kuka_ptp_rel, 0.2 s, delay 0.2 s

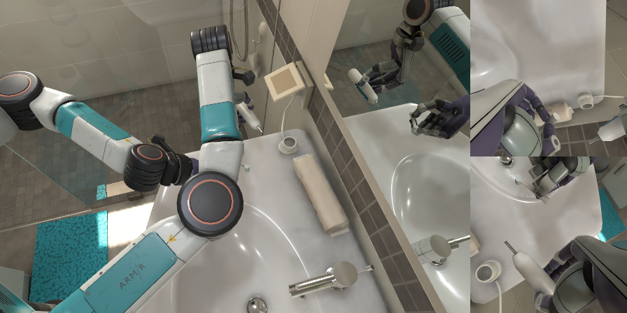R joints 93 21 -79 59 -105 103 58, 669 -192 1027, 58 -37 -73, -72 21 -67, 24, tips 15 27 122, 21 66 123, 4 66 123, -13 63 120, -28 63 108. L joints 86 4 -92 98 32 -55 -89, 545 -248 1034, 86 -51 3, 16 32 93, 0, tips 17 -38 104, 19 -56 103, 7 -33 70, -8 -29 64, -17 -31 57. Torso joints 394. Camera 262 -409 1633, 41 25 -88, 51 -86 -1

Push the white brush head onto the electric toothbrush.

R: GRIP(9.1)
L: PTP_REL {A1 0.28, A2 -2.23, A3 -0.59, A4 -5.93, A5 -1.88, A6 4.37, A7 -2.31}
